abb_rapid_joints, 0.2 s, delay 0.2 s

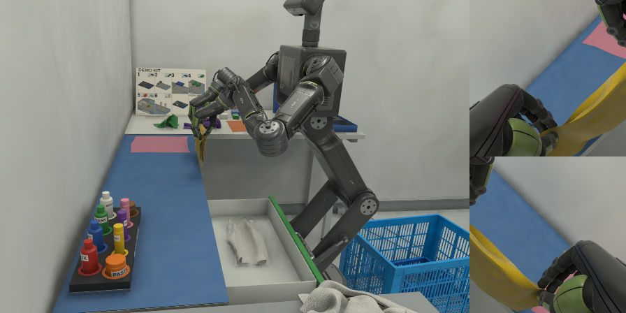R joints 42 36 -51 132 26 -96 53, 426 -103 941, 8 2 -100, 98 19 8, 0, tips 15 39 123, 20 54 125, 4 54 125, -13 50 122, -27 51 109. L joints 49 34 -61 130 26 -94 60, 425 75 939, 9 -1 -100, -97 21 -9, 1, tips 16 -41 122, 20 -56 124, 4 -57 125, -13 -54 121, -28 -55 109. Torso joints 431. Base. Camera 558 1432 1321, -18 -93 -32, -98 17 5
T_ROB_R: MoveAbsJ [41.9,35.5,-50.7,131.6,26.3,-95.6,53.4], vmax, fine, tool0;
T_ROB_R: g_MoveTo 0.0;
T_ROB_R: Set_thumb [15.5,39.1,123.2];
T_ROB_R: Set_index [20.3,53.8,125.0];
T_ROB_R: Set_middle [3.6,54.3,125.1];
T_ROB_R: Set_ring [-12.6,49.8,121.9];
T_ROB_R: Set_little [-27.2,51.4,109.0];
T_ROB_L: MoveAbsJ [49.3,34.2,-60.7,130.2,26.3,-94.4,60.1], vmax, fine, tool0;
T_ROB_L: g_MoveTo 0.5;
T_ROB_L: Set_thumb [15.8,-41.2,122.3];
T_ROB_L: Set_index [20.5,-56.2,124.5];
T_ROB_L: Set_middle [4.0,-57.3,124.5];
T_ROB_L: Set_ring [-12.6,-53.5,121.4];
T_ROB_L: Set_little [-27.6,-55.2,109.1];
Set_torso [430.9];
Set_base [0.0,0.0,0.0];

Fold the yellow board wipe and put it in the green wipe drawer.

T_ROB_R: MoveAbsJ [42.0,35.4,-50.8,131.5,26.2,-95.8,53.5], vmax, fine, tool0;
T_ROB_R: Set_thumb [15.8,45.5,121.1];
T_ROB_R: Set_index [20.1,50.3,123.8];
T_ROB_R: Set_middle [3.7,52.9,124.5];
T_ROB_R: Set_ring [-12.6,50.6,122.0];
T_ROB_R: Set_little [-27.1,51.4,109.0];
T_ROB_L: MoveAbsJ [49.2,34.3,-60.7,130.2,26.3,-94.3,60.0], vmax, fine, tool0;
T_ROB_L: g_MoveTo 0.0;
T_ROB_L: Set_thumb [16.1,-43.7,121.6];
T_ROB_L: Set_index [20.3,-53.6,123.6];
T_ROB_L: Set_middle [4.1,-57.0,124.3];
T_ROB_L: Set_ring [-12.6,-53.4,121.4];
T_ROB_L: Set_little [-27.5,-55.7,109.1];
Set_base [0.0,3.6,0.0];
